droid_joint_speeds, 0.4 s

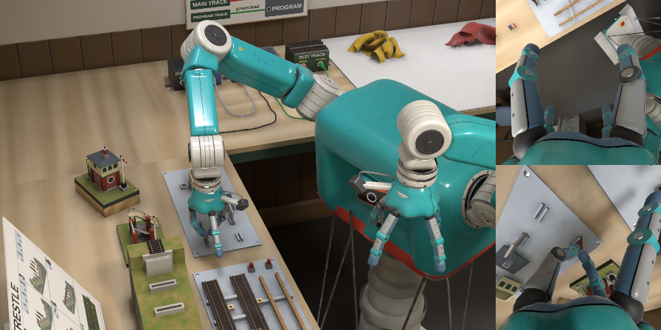R joints 125 56 -114 107 118 -64 81, 457 -183 848, 0 -1 -100, 94 -34 0, 0, tips 0 -5 124, 96 0 109, 0 8 124, -96 0 108. L joints 156 75 -120 86 -45 105 -56, 412 325 1132, 0 0 -100, 0 -100 0, 126, tips 0 73 123, 73 0 123, 0 -73 123, -73 0 123. Torso joints 278. Base. Camera 1197 927 1919, -51 -66 -56, -80 60 1

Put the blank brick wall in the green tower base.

[0.01, 0.00, 0.01, -0.01, 0.01, -0.02, 0.00, 1.00, 0.000, 0.024, -0.015, -0.017, 0.000, 0.014, 0.000, -0.030, -0.022, 0.018, 0.000, 0.014, 0.00, 0.00, 0.00, 0.00, 0.00, 0.00, 0.00, 0.00, 0.000, 0.000, 0.000, 0.000, 0.000, 0.000, 0.000, 0.000, 0.000, 0.000, 0.000, 0.000, 0.000, 0.000, 0.000, 0.000]
